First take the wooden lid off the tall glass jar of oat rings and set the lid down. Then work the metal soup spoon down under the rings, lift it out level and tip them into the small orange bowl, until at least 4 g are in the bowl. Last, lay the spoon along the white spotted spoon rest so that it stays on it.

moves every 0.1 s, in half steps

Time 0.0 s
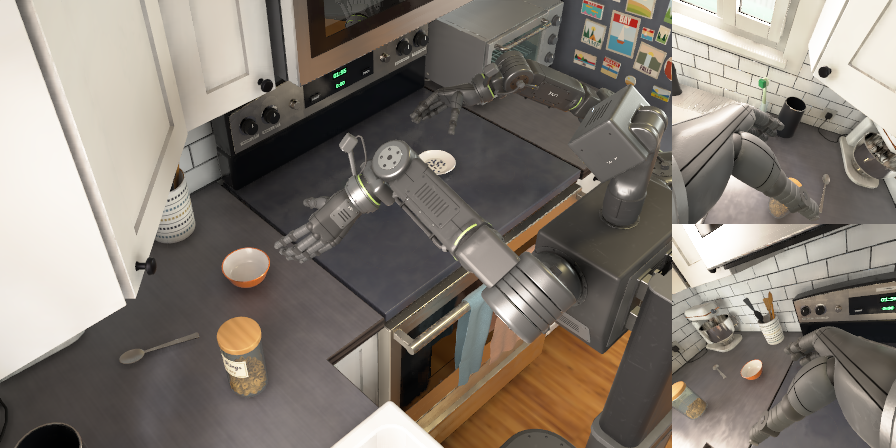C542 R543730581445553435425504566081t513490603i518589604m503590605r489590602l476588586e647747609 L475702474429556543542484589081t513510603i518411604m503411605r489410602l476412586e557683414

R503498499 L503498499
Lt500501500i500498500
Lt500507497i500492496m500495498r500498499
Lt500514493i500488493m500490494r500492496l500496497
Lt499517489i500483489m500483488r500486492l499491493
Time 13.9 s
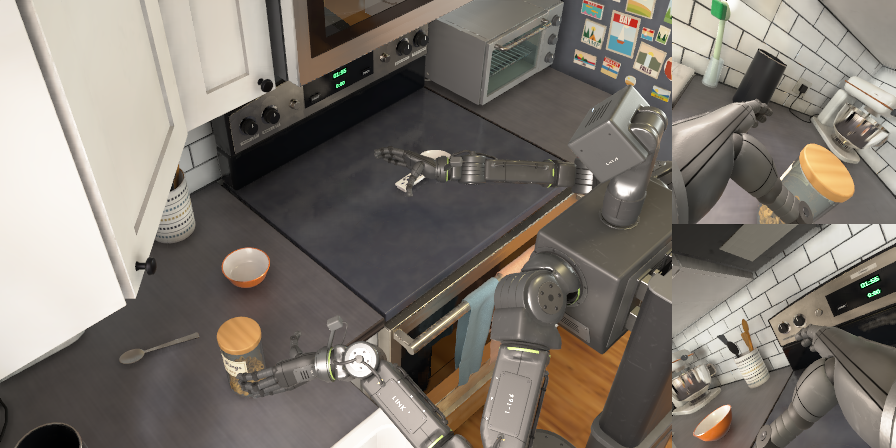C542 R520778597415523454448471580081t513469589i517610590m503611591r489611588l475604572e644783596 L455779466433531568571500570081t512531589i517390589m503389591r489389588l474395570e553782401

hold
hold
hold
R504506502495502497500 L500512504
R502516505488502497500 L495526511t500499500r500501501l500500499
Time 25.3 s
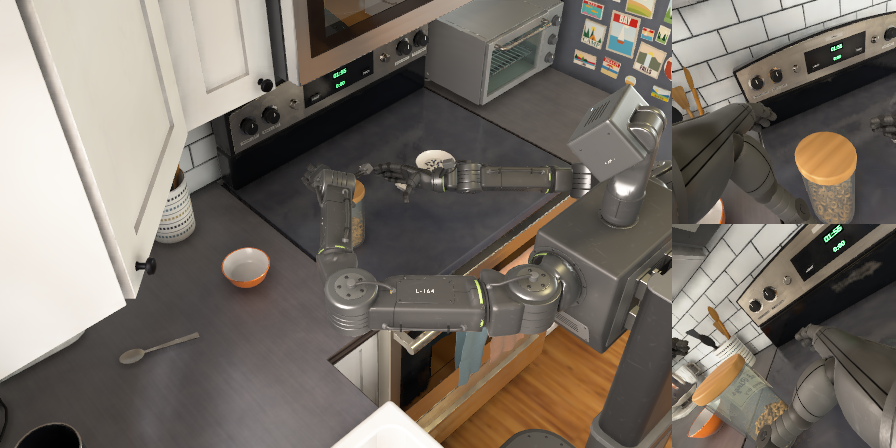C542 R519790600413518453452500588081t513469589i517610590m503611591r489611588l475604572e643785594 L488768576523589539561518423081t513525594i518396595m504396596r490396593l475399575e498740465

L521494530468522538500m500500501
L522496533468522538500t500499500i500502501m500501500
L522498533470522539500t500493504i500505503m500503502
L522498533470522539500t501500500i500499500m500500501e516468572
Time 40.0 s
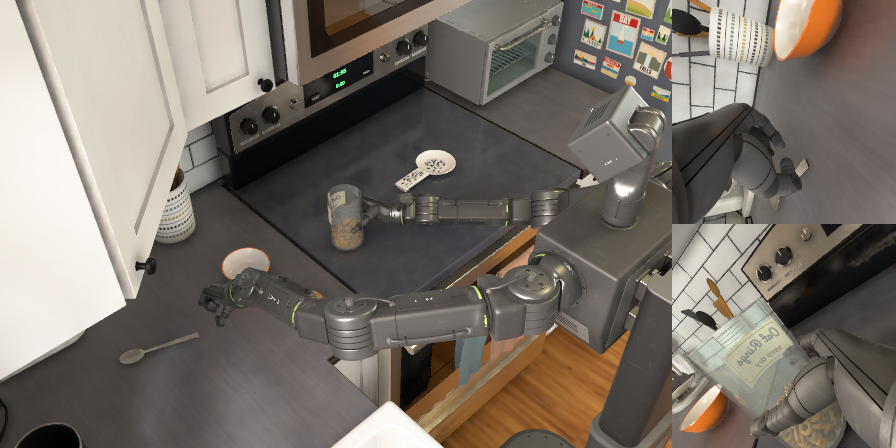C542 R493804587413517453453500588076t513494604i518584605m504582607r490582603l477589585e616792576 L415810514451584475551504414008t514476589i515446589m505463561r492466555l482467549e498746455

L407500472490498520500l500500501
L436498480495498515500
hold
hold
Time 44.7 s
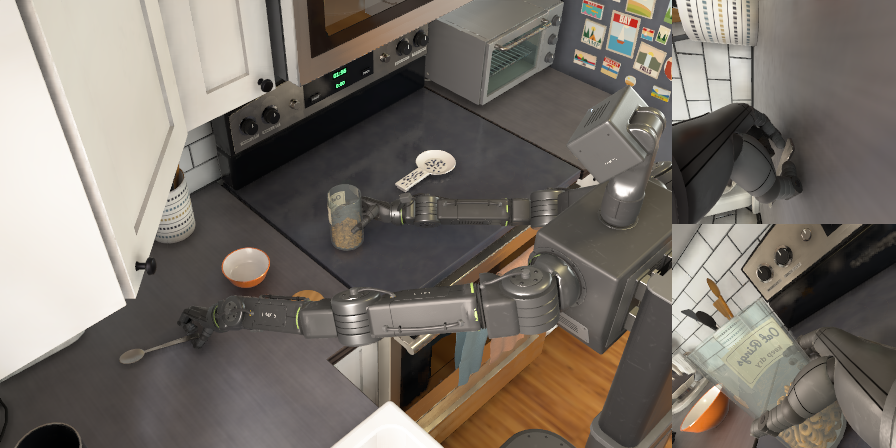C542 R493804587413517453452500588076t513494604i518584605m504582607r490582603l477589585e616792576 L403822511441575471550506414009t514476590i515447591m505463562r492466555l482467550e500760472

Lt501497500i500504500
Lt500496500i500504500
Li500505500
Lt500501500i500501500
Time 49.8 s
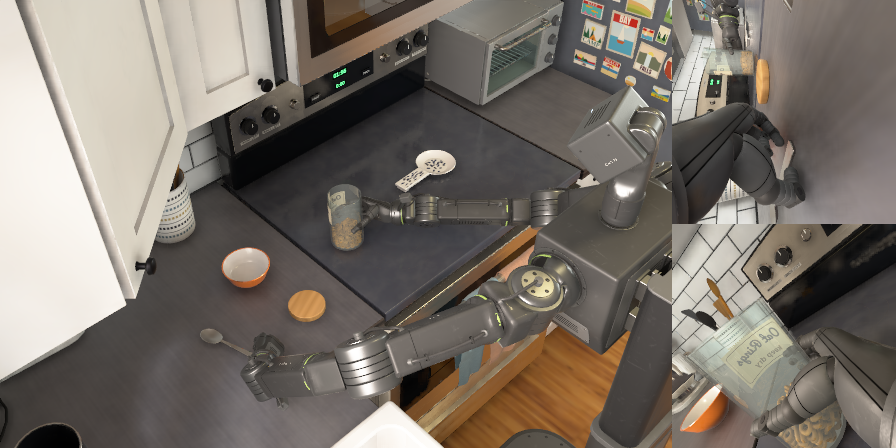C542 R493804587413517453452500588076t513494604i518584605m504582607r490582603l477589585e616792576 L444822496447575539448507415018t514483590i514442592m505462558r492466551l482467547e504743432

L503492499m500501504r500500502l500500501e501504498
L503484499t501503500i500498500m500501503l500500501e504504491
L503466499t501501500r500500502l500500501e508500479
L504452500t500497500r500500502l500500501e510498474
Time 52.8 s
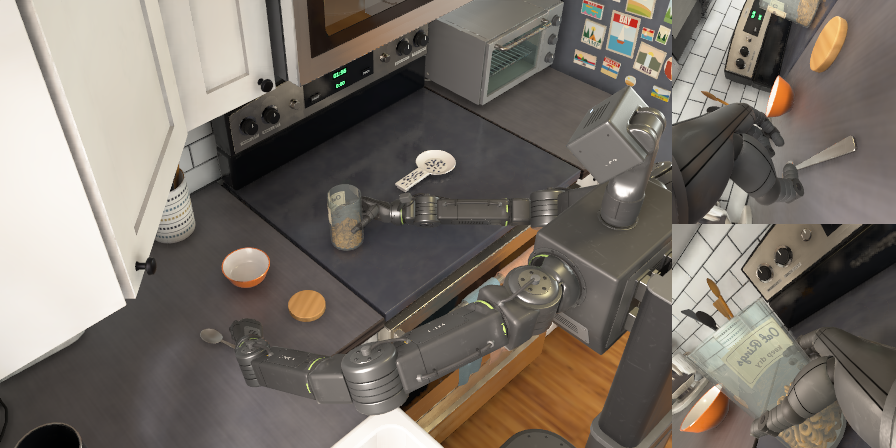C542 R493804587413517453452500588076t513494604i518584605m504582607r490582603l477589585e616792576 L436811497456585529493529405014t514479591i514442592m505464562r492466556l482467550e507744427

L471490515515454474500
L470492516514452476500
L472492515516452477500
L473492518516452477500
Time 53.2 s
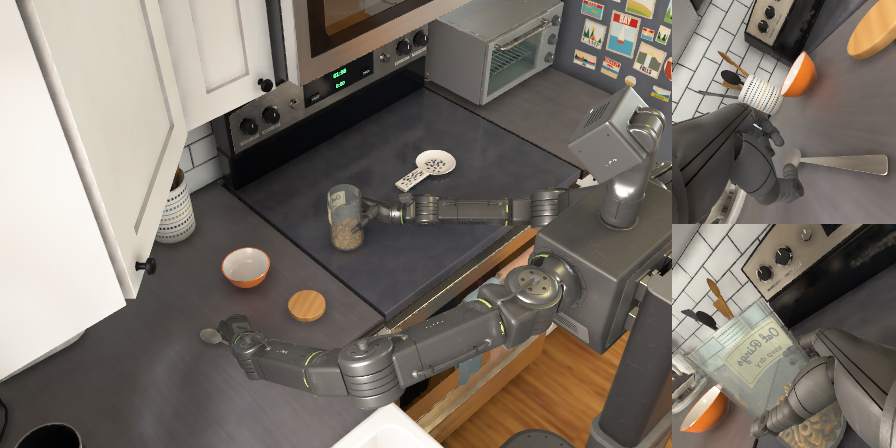C542 R493804587413517453452500588076t513494604i518584605m504582607r490582603l477589585e616792576 L431810500461589526521536409014t514479591i514442592m505464563r492466556l482467550e505744429

L474494516516452477500
L474494516514452476500
L475496515514452476500
L477496515514452476500
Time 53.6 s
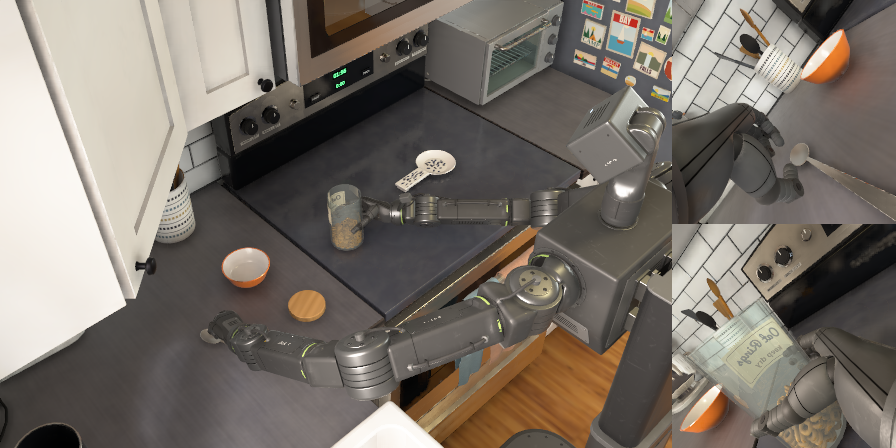C542 R493804587413517453452500588076t513494604i518584605m504582607r490582603l477589585e616792576 L427810502467591524548538421014t514479591i514442592m505464563r492466556l482467550e504743433

L478498514514452476500
L480498513516452477500
L483500512514452476500
L485500513513452478500
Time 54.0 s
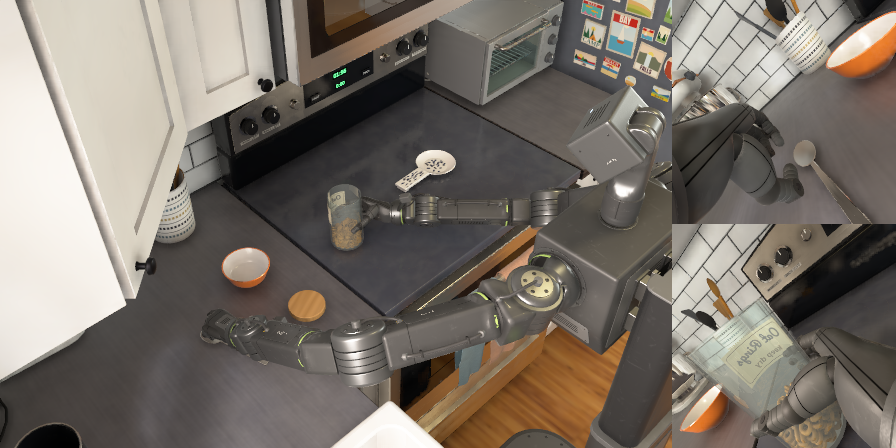C542 R493804587413517453452500588076t513494604i518584605m504582607r490582603l477589585e616792576 L424811504474593524571536439014t514479591i514442592m505464563r492466556l482467550e502741437

L485500513513452478500e489490537
L486500511513452478500e491498531
L488500510513452478500e490508526
Re497496501 L492502507513452478500e494516522
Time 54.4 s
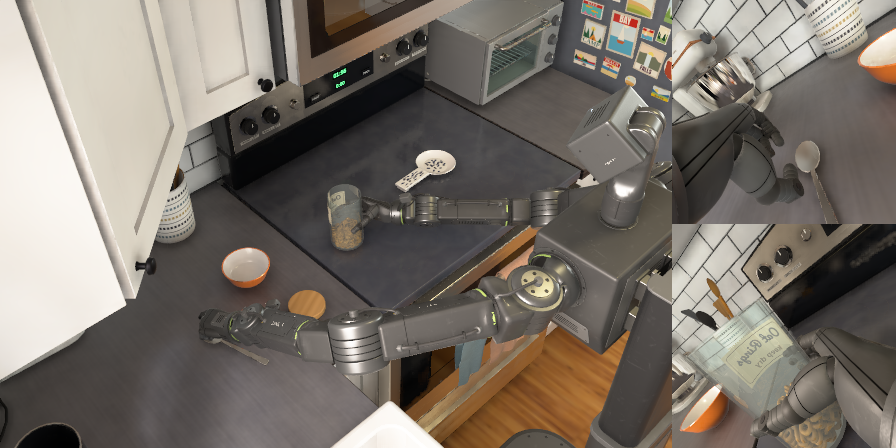C542 R493804587413517453452500588076t513494604i518584605m504582607r490582603l477589585e616792576 L421811506479594525587530462014t514479591i514442592m505464563r492466556l482467550e500740442

Re497496501 L494502508512450479500e496520518
L496502507512450479500e495526520
L499500506512450479500
L499500506511450481500
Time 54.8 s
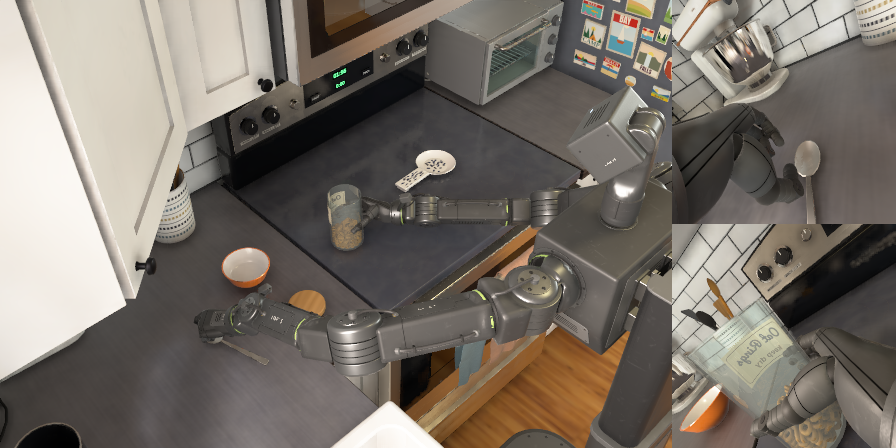C542 R493804587413517453452500588076t513494604i518584605m504582607r490582603l477589585e616792576 L420811507483595526597521488014t514479591i514442592m505464563r492466556l482467550e500743444

L500498504511450483500
L500496504512448484500
L501494503511448486500
L502492501511446487500
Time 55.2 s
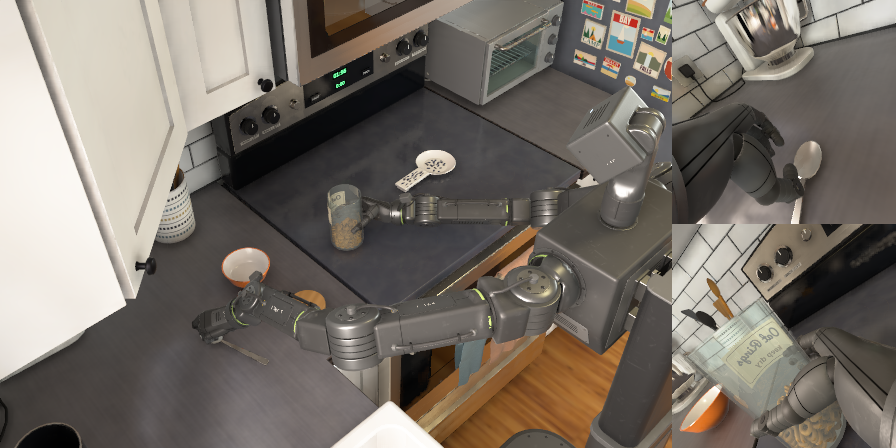C542 R493804587413517453452500588076t513494604i518584605m504582607r490582603l477589585e616792576 L419811507484595528598512516014t514479591i514442592m505464563r492466556l482467550e499744448

L504490500510446489500
L505490498509446491500
L507490499508446493500e493498541
L508490497507446495500e495496542
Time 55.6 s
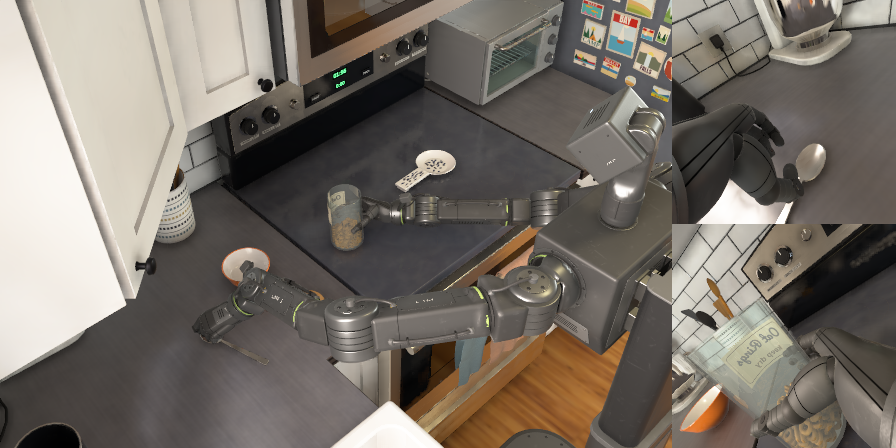C542 R493804587413517453452500588076t513494604i518584605m504582607r490582603l477589585e616792576 L420810507481594528590506543014t514479591i514442592m505464563r492466556l482467550e498744452

L509490495506446496500e494498544
L512490495507446499500e495498542
L516494494506444501500
L519500494505446503500
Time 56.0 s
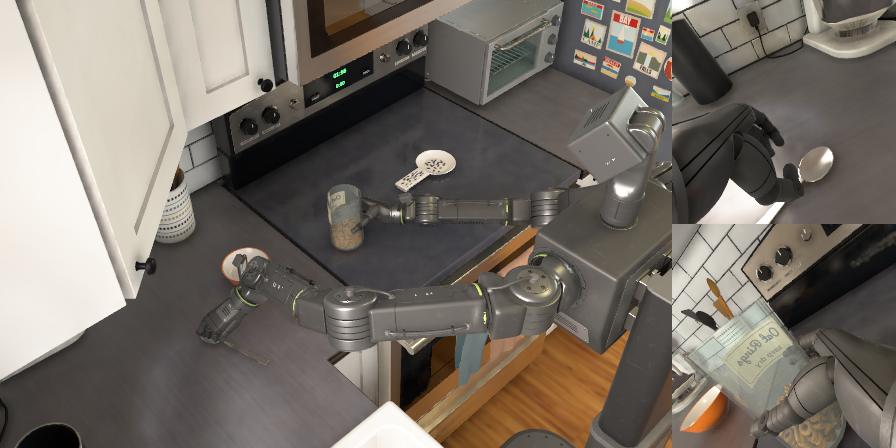C542 R493804587413517453452500588076t513494604i518584605m504582607r490582603l477589585e616792576 L421809506474593525574503567014t514479591i514442592m505464563r492466556l482467550e498743457

L521508493503450504500
L523514494500458504500e500504540
L520512496498470504500e501502534
L512506497499484502500e500502522
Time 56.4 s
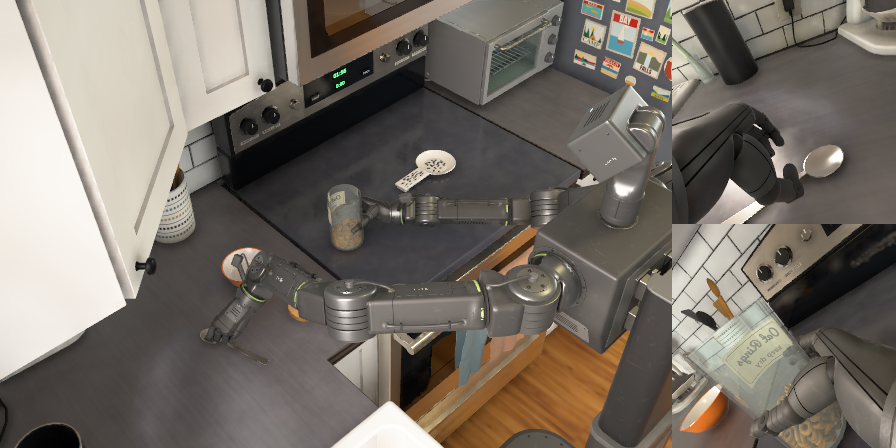C542 R493804587413517453452500588076t513494604i518584605m504582607r490582603l477589585e616792576 L423811506467593519558503582014t514479591i514442592m505464563r492466556l482467550e498744462

hold
hold
hold
L503502499495500496500t500499500i500501500
L504508502490500488500
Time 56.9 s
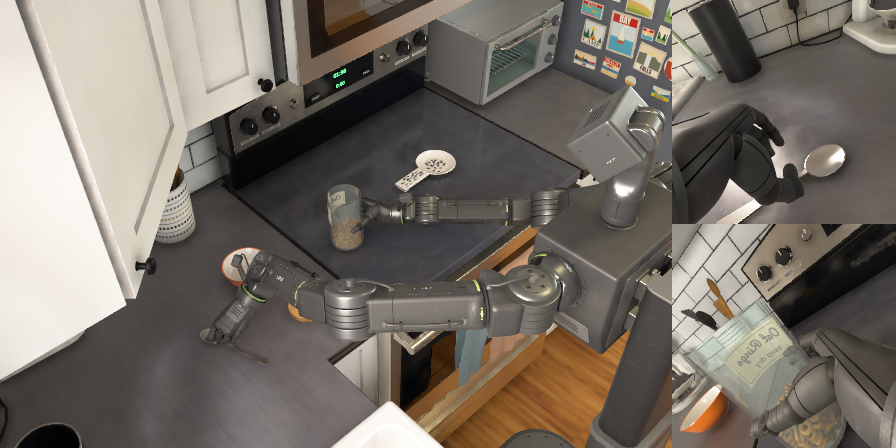C542 R493804587413517453452500588076t513494604i518584605m504582607r490582603l477589585e616792576 L423811505467593518557503582014t514479591i514442592m505464563r492466556l482467550e498744463

L504516502483502480500
L505524504477502473500
L505528504475504470500
L505532504476504471500
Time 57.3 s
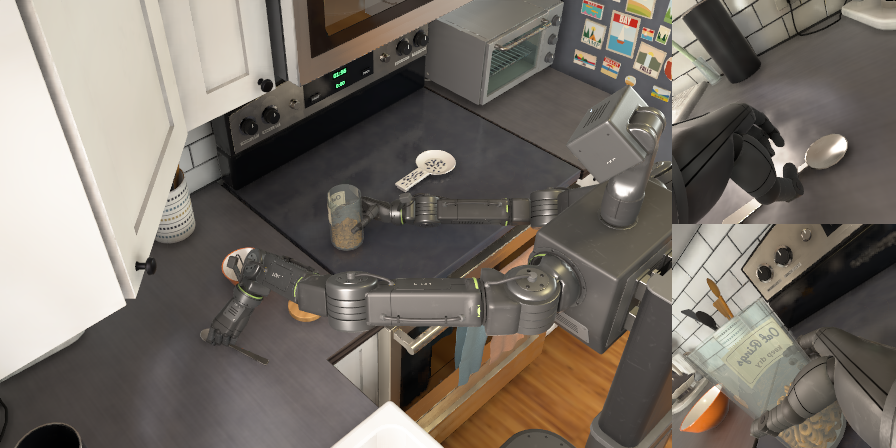C542 R493804587413517453452500588076t513494604i518584605m504582607r490582603l477589585e616792576 L424815505479597509558505581013t514478591i514443592m505464563r492466556l482467550e498747471

L505528503484502479500
L506524501
L504516500
hold
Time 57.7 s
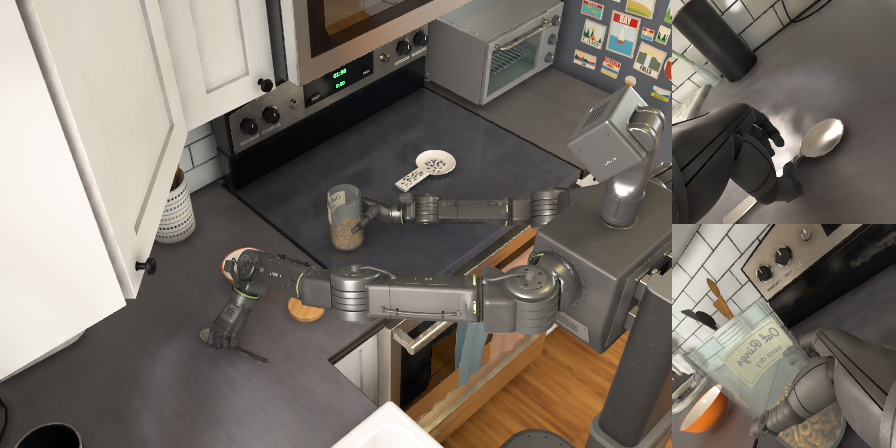C542 R493804587413517453452500588076t513494604i518584605m504582607r490582603l477589585e616792576 L424819506489599502559505581013t514478591i514443592m505464563r492466556l482467550e500751478

L504502500
hold
hold
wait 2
L504500497
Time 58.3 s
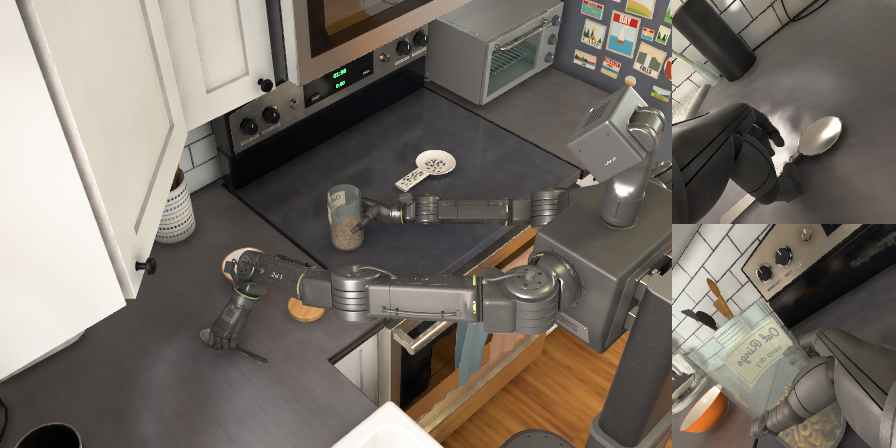C542 R493804587413517453452500588076t513494604i518584605m504582607r490582603l477589585e616792576 L424820506489599502559505581013t514478591i514443592m505464563r492466556l482467550e500752479

L504502497
L505506498
L504510500
L504512500
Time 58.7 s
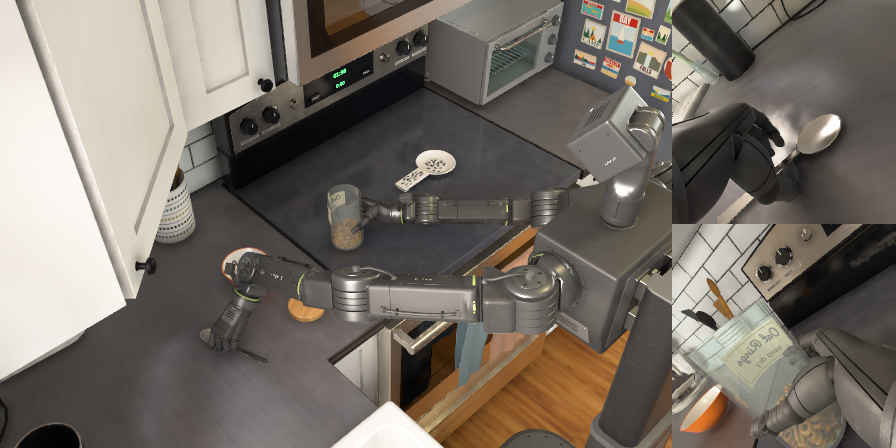C542 R493804587413517453452500588076t513494604i518584605m504582607r490582603l477589585e616792576 L424822506489599502559505581013t514478591i514443592m505464563r492466556l482467550e500752479

L504512500
L505514498
L505514498
L505510498
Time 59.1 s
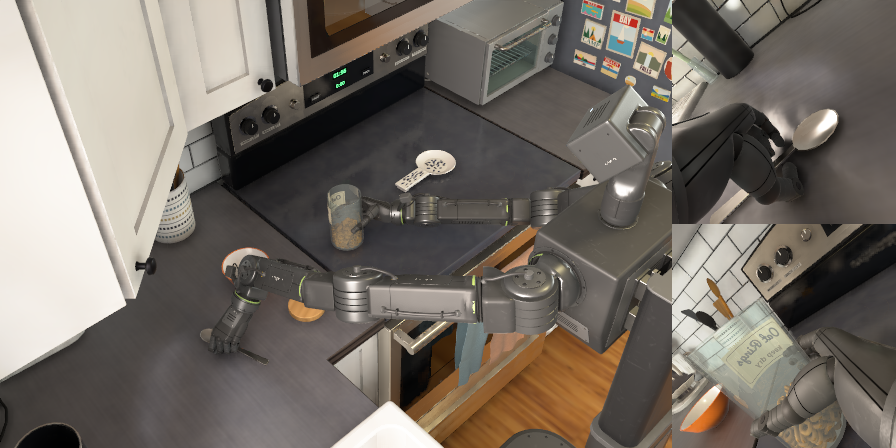C542 R493804587413517453452500588076t513494604i518584605m504582607r490582603l477589585e616792576 L424824506489599502559505581012t514478590i514443592m505464563r492466556l482467550e501754480

L505496498
L503496499t500501501
hold
L503496499
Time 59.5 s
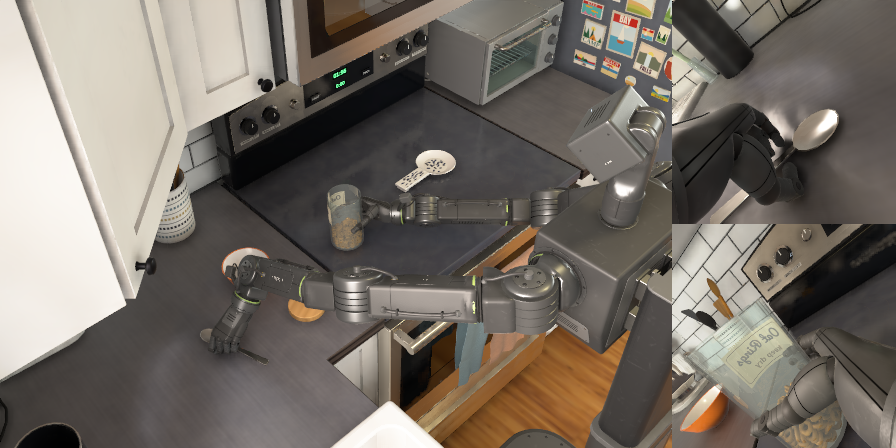C542 R493804587413517453452500588076t513494604i518584605m504582607r490582603l477589585e616792576 L424823506489599502559505581013t514478591i514443592m505464563r492466556l482467550e501754480

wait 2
Lt500498500i500503500
Lt501495500i501505500
Li501505500
Li500505500
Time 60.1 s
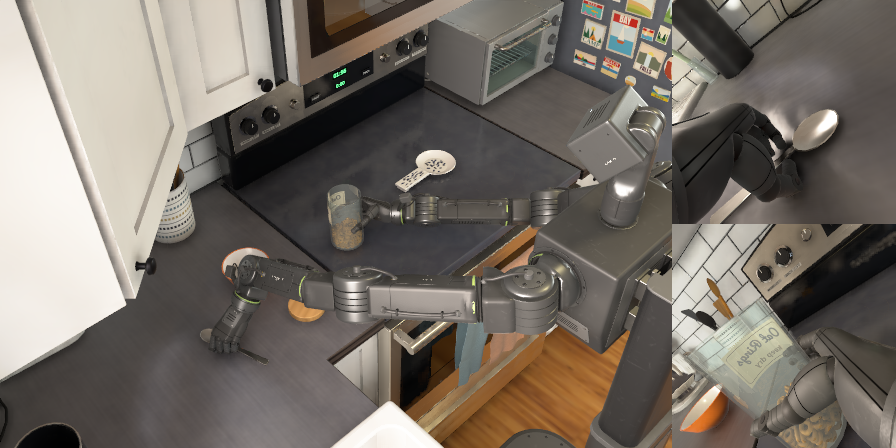C542 R493804587413517453452500588076t513494604i518584605m504582607r490582603l477589585e616792576 L424823506489599502559505581007t515475591i515447592m505464563r492466556l482467550e501754480

Lt500498500i500505500
Li501505500
Lt500498500i501506500
Lt500498500i501505500
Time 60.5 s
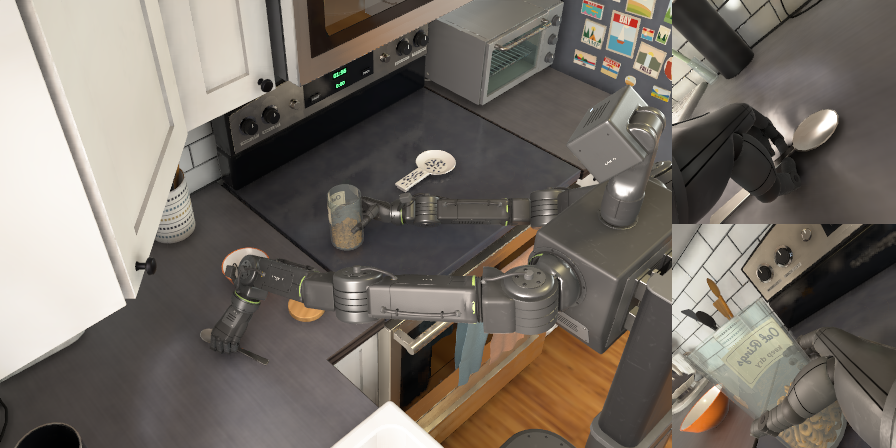C542 R493804587413517453452500588076t513494604i518584605m504582607r490582603l477589585e616792576 L424823506489599502559505581001t515472591i516454592m505464563r492466556l482467550e501754480

Lt499496500i500505499
Lt500500499i500502499
Lt500497498i500503497m500500499r500500498l500500499
L503500499t501496497i501505496m500500497l501500498
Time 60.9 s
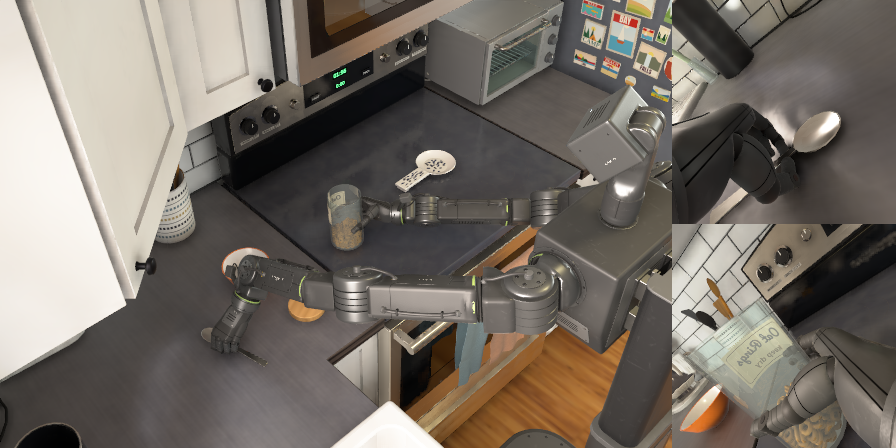C542 R493804587413517453452500588076t513494604i518584605m504582607r490582603l477589585e616792576 L424823506489599502559505581000t515472591i516455592m505464562r492466556l482467550e501754480

Lr500500497
L504500500t501495498i501505498m500500497l501500498
L505500498m500500497r500500498l500500498
L505500498r500500498l500500498
L505502498m500500497r500500498l500500498
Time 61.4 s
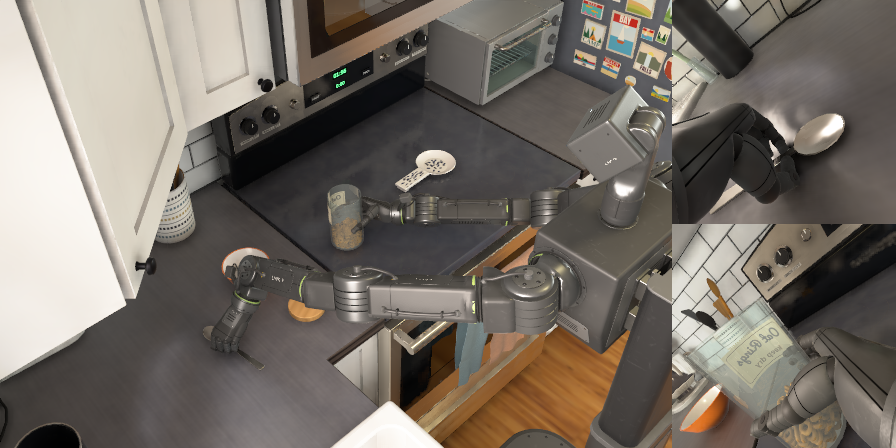C542 R493804587413517453452500588076t513494604i518584605m504582607r490582603l477589585e616792576 L424824506488599502559505581000t515471590i516456591m505463557r492466552l482467547e501755481

hold
L504500497m500500497r500500498l500500498
hold
hold
Lm500499498r499499498l500499499
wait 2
L505494498
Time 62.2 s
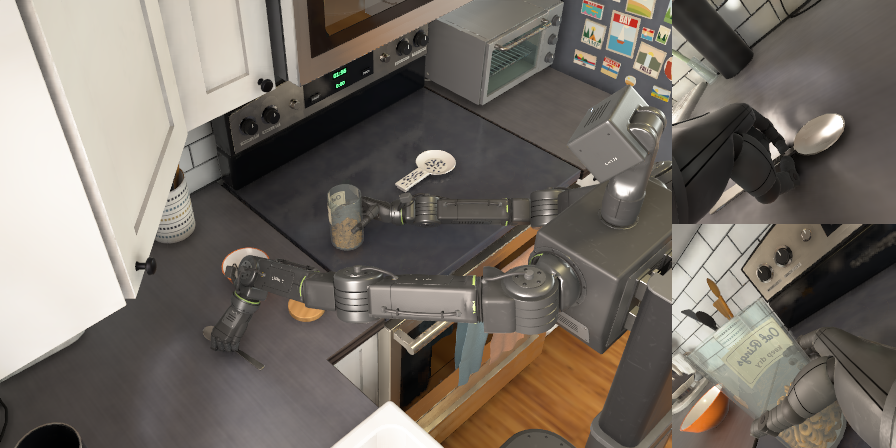C542 R493804587413517453452500588076t513494604i518584605m504582607r490582603l477589585e616792576 L424824506488599502559505581000t515471590i516456591m505462553r491465548l482466544e501755481

L505488498
L504476500500502500500r500499499l500499499
L506464505500508500500
L508448515500518500500
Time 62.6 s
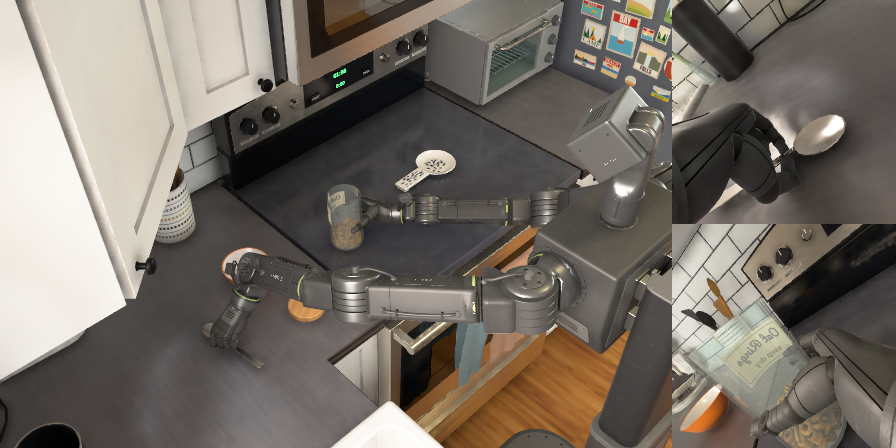C542 R493804587413517453452500588076t513494604i518584605m504582607r490582603l477589585e616792576 L424821506489599503561505579000t515471590i516456592m505462553r491464547l482465543e500753479

L511436523500530500500
L512430530500540500500
L514430536500546500500
L514438540500548500500
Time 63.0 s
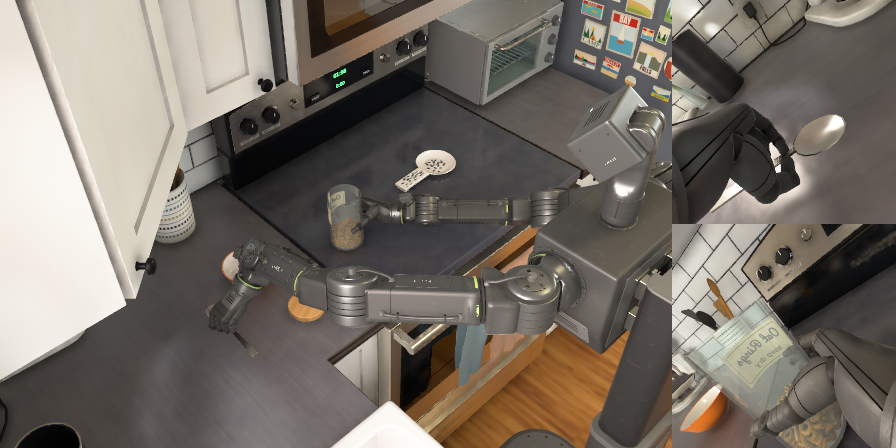C542 R493804587413517453452500588076t513494604i518584605m504582607r490582603l477589585e616792576 L425811511489599504575505566000t515471590i516456592m505462553r491464547l482465543e498746472

L516448545500548500500
L516460550500548500500
L516472554502548501500e499480493
L517480557502550501500
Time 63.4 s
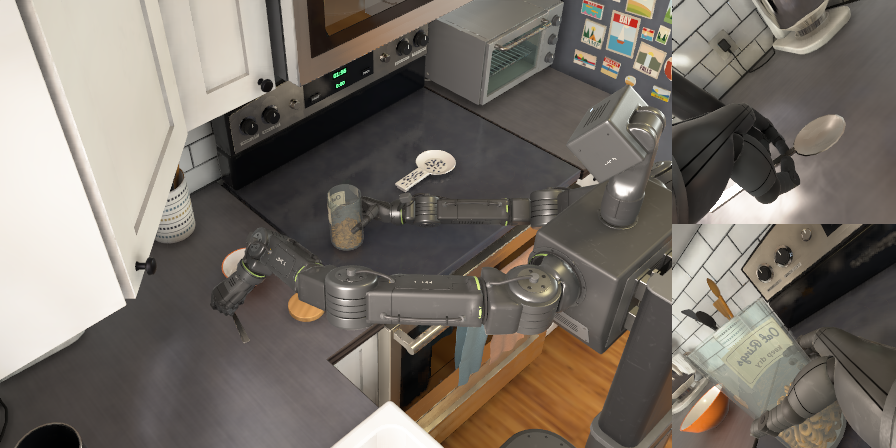C542 R493804587413517453452500588076t513494604i518584605m504582607r490582603l477589585e616792576 L427806518491599507588505547000t515471590i516456592m505462553r491464547l482465543e498742468

L518486560502550501500
L518490560500550500500
L518490562500550500500
L518490562502550501500
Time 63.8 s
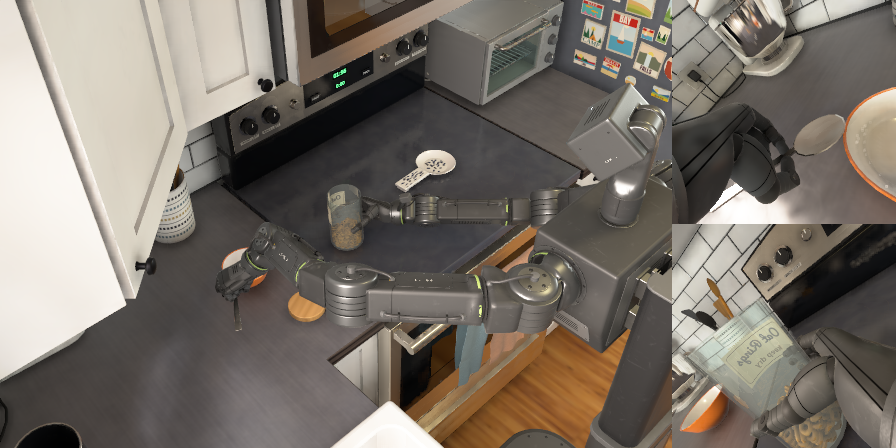C542 R493804587413517453452500588076t513494604i518584605m504582607r490582603l477589585e616791575 L429804528493599509598505520000t515471590i516456592m505462553r491464547l482465543e498740468

L518490562502550501500
L517490562502550501500
L517490562502548501500
L517492562502548501500
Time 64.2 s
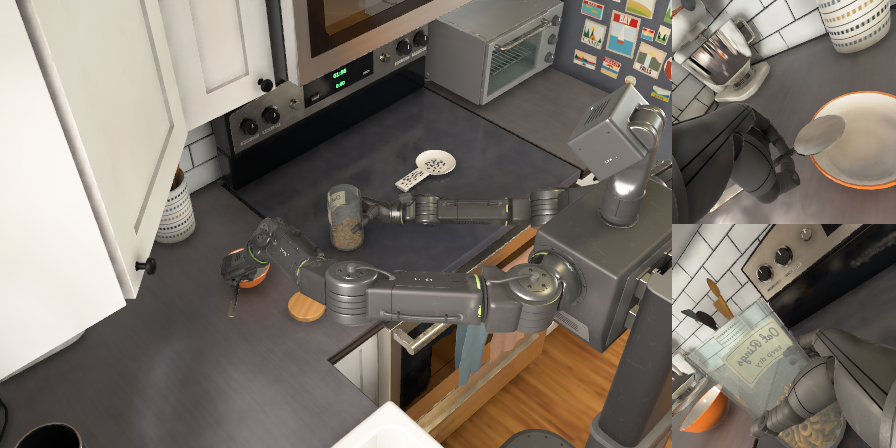C542 R493804587413517453452500588076t513494604i518584605m504582607r490582603l477589585e616791575 L431803538495599511600505494000t515471590i516456592m505462553r491464547l482465543e498741469

L518490562502550501500
L518490562502550501500
L517490562502550501500
L518490562502550501500
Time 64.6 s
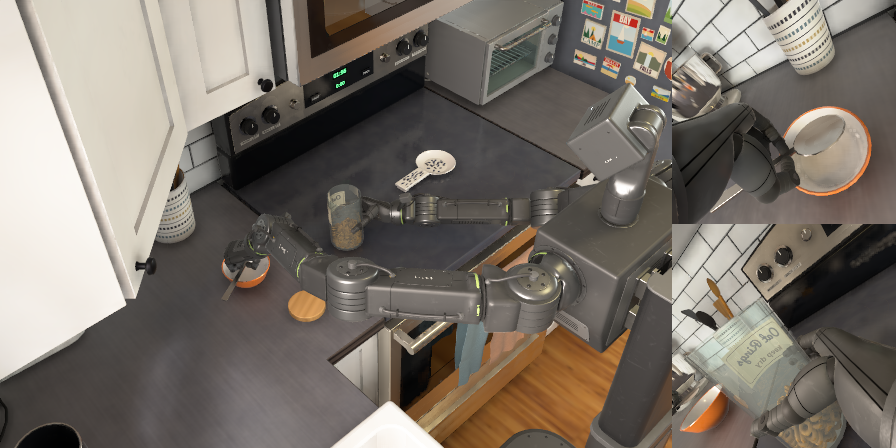C542 R493804587413517453452500588076t513494604i518584605m504582607r490582603l477589585e616791575 L434802548499599512595505468000t515471590i516456592m505462553r491464547l482465543e498742473

L518492560500548500500
L517492553502542501500
L513492542502534501500
L511494528502522501500
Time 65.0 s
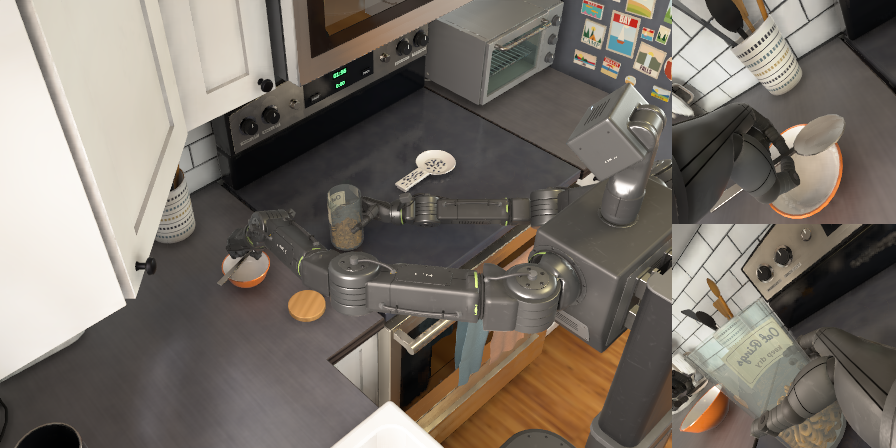C542 R493804587413517453452500588076t513494604i518584605m504582607r490582603l477589585e616791575 L435801556501599512585505448000t515471590i516456592m505462553r491464547l482465543e499744478

hold
hold
hold
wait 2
L503506499
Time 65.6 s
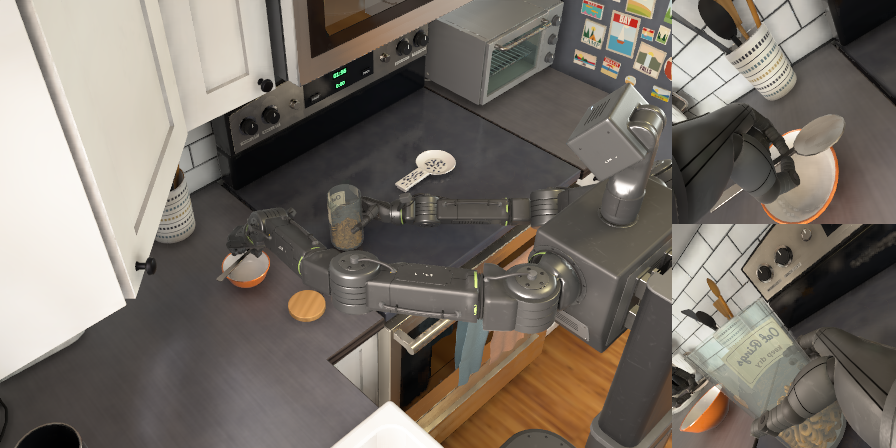C542 R493804587413517453452500588076t513494604i518584605m504582607r490582603l477589585e616791575 L436801557502599513584506446000t515471590i516456592m505462553r491464547l482465543e499744479

L501514498500498500500
L499526497497496501500
L497532496e506514525
L497534496497496501500
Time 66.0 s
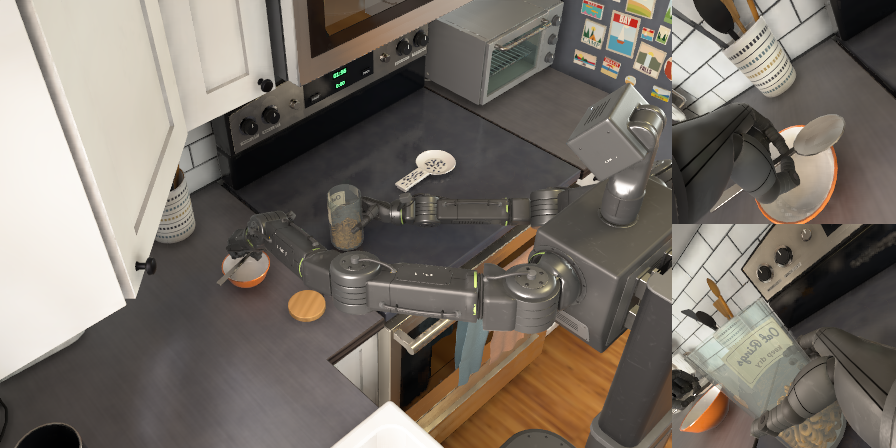C542 R493804587413517453452500588076t513494604i518584605m504582607r490582603l477589585e616791575 L435804557502599512584505447000t515471590i516456592m505462553r491464547l482465543e500746481

L499530497
L501522498
L503516499t501496499i501504498
L503508499t500499500i500501500
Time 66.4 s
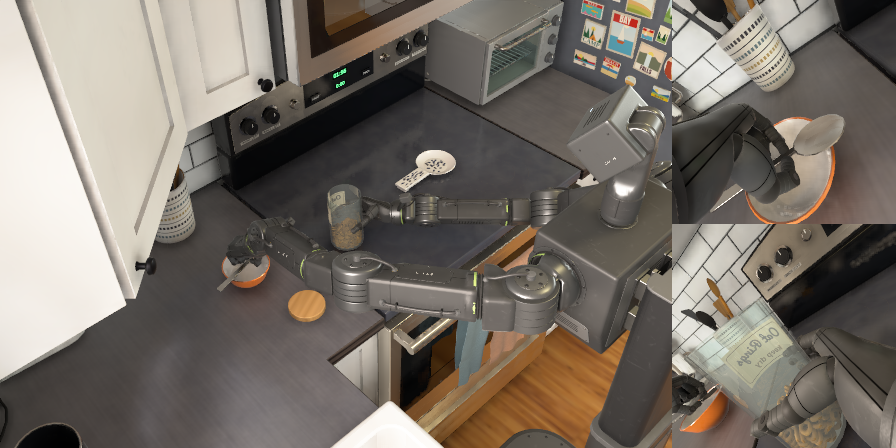C542 R493804587413517453452500588076t513494604i518584605m504582607r490582603l477589585e616792576 L434809556501599511585505447000t515471590i516456592m505462553r491464547l482465543e501748483

Lt500501500i500499500
Lt500501500
Lt500502499i500498499
Lt500502499i499498499
